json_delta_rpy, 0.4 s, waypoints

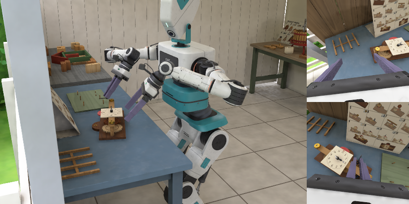R 475 -77 141, 62 3 -78, 5 -100 0, 12. L 503 284 184, 61 -25 -75, -39 -92 0, 127. Base. Camera 1038 1618 784, -41 -84 -36, -89 45 -1

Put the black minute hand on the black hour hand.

{"right": {"position": {"x": 10.9, "y": 76.0, "z": 8.8}, "rotation": {"roll": 0.2, "pitch": -0.5, "yaw": -1.9}, "grip": 0.00}, "left": {"position": {"x": 0.0, "y": 0.1, "z": 0.0}, "rotation": {"roll": -0.1, "pitch": 0.0, "yaw": -0.1}}}
